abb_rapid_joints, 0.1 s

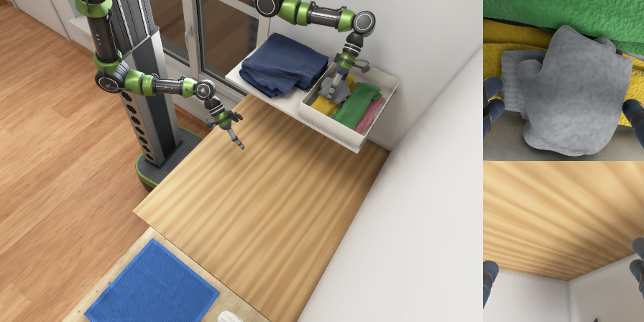R joints -25 -15 107 -41 -57 -76, 490 -81 207, 48 35 -81, -59 81 -1, 125, tips 0 -72 145, 12 71 147, -12 71 147. L joints 4 55 44 43 -99 93, 755 190 390, 1 -4 -100, 0 -100 4, 112, tips 0 65 145, 12 -64 147, -12 -64 147. Torso joints 841. Base. Camera 838 -767 1241, -22 47 -85, 86 50 5
T_ROB_R: MoveAbsJ [-24.8,-14.7,107.2,-40.5,-56.9,-76.3], vmax, fine, tool0;
T_ROB_R: g_MoveTo 125.2;
T_ROB_R: Set_thumb [0.0,-71.5,145.4];
T_ROB_R: Set_index [11.5,70.8,146.6];
T_ROB_R: Set_middle [-11.5,70.8,146.9];
T_ROB_L: MoveAbsJ [4.0,54.6,44.3,42.7,-98.8,92.6], vmax, fine, tool0;
T_ROB_L: g_MoveTo 112.1;
T_ROB_L: Set_thumb [0.0,65.3,145.3];
T_ROB_L: Set_index [11.5,-63.9,146.8];
T_ROB_L: Set_middle [-11.5,-63.9,147.0];
Set_torso [840.7];
Set_base [0.0,0.0,0.0];

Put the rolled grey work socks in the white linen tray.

T_ROB_R: g_MoveTo 125.3;
T_ROB_R: Set_thumb [0.0,-71.4,145.3];
T_ROB_R: Set_index [11.5,71.1,146.4];
T_ROB_R: Set_middle [-11.5,70.7,147.0];
T_ROB_L: MoveAbsJ [3.9,54.6,44.8,42.3,-99.1,92.9], vmax, fine, tool0;
T_ROB_L: g_MoveTo 112.3;
T_ROB_L: Set_thumb [0.0,65.4,145.9];
T_ROB_L: Set_index [11.5,-64.0,146.7];
T_ROB_L: Set_middle [-11.5,-64.3,146.9];
Set_base [0.0,0.1,0.0];
